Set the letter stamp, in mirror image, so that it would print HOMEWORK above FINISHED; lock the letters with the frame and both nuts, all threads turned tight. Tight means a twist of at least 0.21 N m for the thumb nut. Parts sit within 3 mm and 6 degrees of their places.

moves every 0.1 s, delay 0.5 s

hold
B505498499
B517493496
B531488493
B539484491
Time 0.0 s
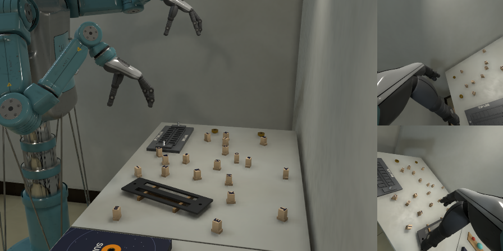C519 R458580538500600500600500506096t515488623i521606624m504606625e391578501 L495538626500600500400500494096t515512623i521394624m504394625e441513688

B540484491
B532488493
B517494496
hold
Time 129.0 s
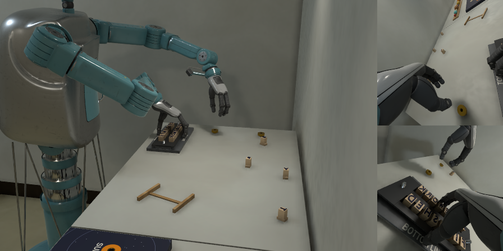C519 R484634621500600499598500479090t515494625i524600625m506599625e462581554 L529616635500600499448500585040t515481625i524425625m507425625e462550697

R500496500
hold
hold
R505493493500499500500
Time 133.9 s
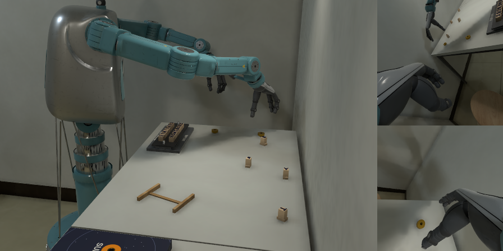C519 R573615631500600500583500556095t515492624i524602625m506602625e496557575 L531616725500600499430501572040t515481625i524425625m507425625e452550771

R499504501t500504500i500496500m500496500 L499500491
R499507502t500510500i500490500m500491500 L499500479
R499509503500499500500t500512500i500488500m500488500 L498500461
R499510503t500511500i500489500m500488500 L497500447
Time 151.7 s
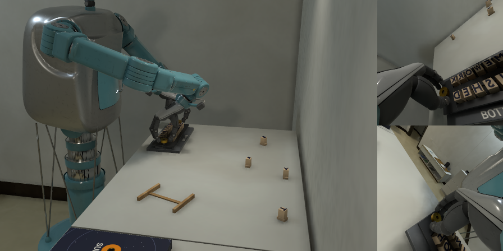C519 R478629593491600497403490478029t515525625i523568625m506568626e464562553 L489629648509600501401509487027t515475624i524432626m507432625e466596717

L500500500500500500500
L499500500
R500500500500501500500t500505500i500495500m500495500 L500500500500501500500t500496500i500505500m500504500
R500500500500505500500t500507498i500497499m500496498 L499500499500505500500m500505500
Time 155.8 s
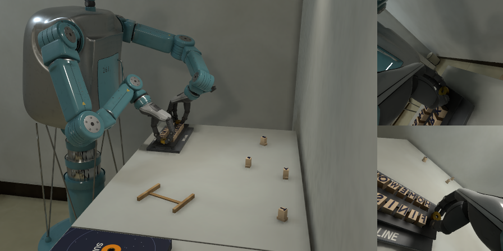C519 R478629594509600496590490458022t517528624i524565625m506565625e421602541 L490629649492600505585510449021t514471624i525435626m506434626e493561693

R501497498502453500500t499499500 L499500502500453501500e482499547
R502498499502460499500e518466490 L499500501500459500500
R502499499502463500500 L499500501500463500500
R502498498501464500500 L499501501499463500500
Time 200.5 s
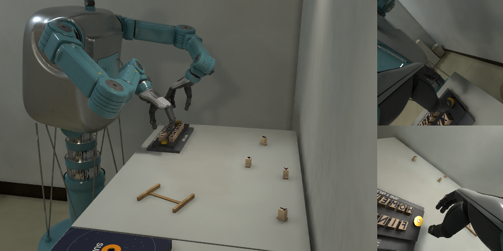C519 R477615587503600499585497448045t514517625i524576626m506577625e444574530 L491615654497600501592503462044t515483624i524424626m506423625e495551705

hold
hold
hold
hold
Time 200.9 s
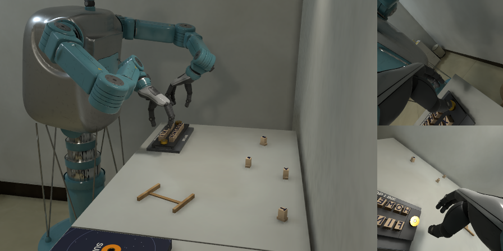C519 R476613586503600498585497448045t515517625i524577626m506577625e445570528 L491613655497600501592503461044t515483624i524424626m506423625e495550707

hold
hold
hold
hold
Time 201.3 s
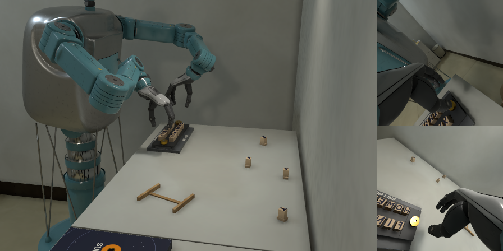C519 R476613586503600498585497448045t515517625i524577626m506577625e445570528 L491613655496600501592504461044t515483624i524424626m506423625e495550706

hold
hold
hold
hold
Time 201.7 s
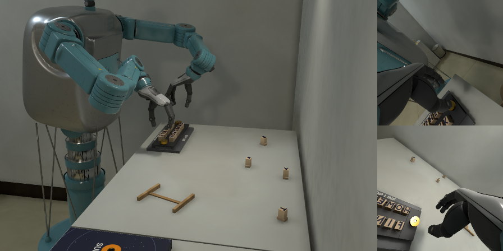C519 R476613586503600498585497448045t515517625i524577626m506577625e445570528 L491613655496600501592504461044t515483624i524424626m506423625e495550706

done
